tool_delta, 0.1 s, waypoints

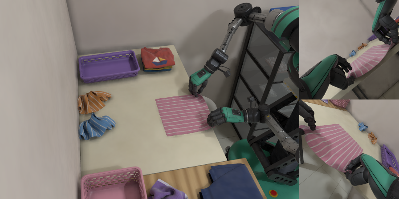R 243 996 1073, 0 100 1, -92 1 -39, 0, tips 14 43 122, 22 55 125, 4 53 125, -13 49 122, -27 50 109. L 287 987 875, -67 75 2, 75 67 -3, 20, tips 15 -31 124, 21 -66 125, 4 -66 125, -13 -64 122, -28 -66 109. Base. Camera 1772, 0 69 72, 100 0 0

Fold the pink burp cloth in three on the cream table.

R500500500499500500500t504515493i498487495m500495498r500500500l500500500 L499500498500500500494t500498500i500504500m500505500r500504500l500504500 B500500500
